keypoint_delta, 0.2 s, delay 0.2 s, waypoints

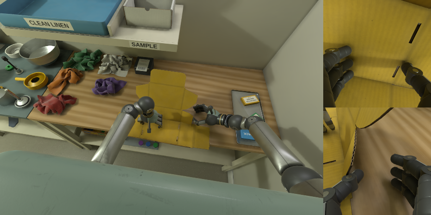R 197 777 423, -73 49 47, 49 -10 87, 44, tips 0 -31 145, 23 30 146, 0 30 147, -23 30 147. L -62 793 374, 3 100 9, -100 3 3, 80, tips 0 50 145, 23 -49 146, 0 -48 147, -23 -48 147. Base. Head 8 59. Camera 814, 0 86 52, 100 0 0

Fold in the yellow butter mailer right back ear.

R459502467493477512485487492t500501500i500498501m500499500r500498501 L504515497508497503478502504t500495501i500506503m500500500r500500500 B500500500
